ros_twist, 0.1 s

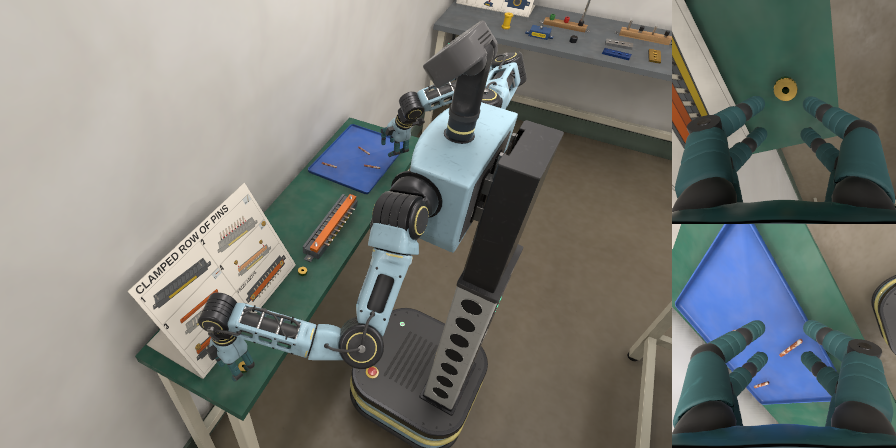R 382 -381 91, 31 -15 -94, -80 49 -34, 36, tips 19 -26 131, 19 26 131, -19 26 131, -19 -26 131. L 318 555 52, 0 0 -100, -98 21 0, 36, tips 19 26 131, 19 -26 131, -19 -26 131, -19 26 131. Base. Camera -191 911 1134, 37 -59 -72, -85 -53 1

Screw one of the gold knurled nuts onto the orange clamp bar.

right_twist: {linear: {x: 0.000, y: 0.000, z: 0.000}, angular: {x: 0.00, y: 0.00, z: 0.00}}
right_gripper: {position: 0.036}
right_thumb: {thumb_x: 0.000, thumb_y: 0.000, thumb_z: 0.000}
right_index: {index_x: 0.000, index_y: 0.000, index_z: 0.000}
right_middle: {middle_x: 0.000, middle_y: 0.000, middle_z: 0.000}
right_ring: {ring_x: 0.000, ring_y: 0.000, ring_z: 0.000}
left_twist: {linear: {x: -0.017, y: -0.015, z: -0.076}, angular: {x: 0.00, y: 0.00, z: 0.00}}
left_gripper: {position: 0.035}
left_thumb: {thumb_x: 0.000, thumb_y: 0.000, thumb_z: 0.000}
left_index: {index_x: 0.000, index_y: 0.000, index_z: 0.000}
left_middle: {middle_x: 0.000, middle_y: 0.000, middle_z: 0.000}
left_ring: {ring_x: 0.000, ring_y: 0.000, ring_z: 0.000}
cmd_vel: {linear: {x: 0.000, y: 0.000}, angular: {z: 0.00}}
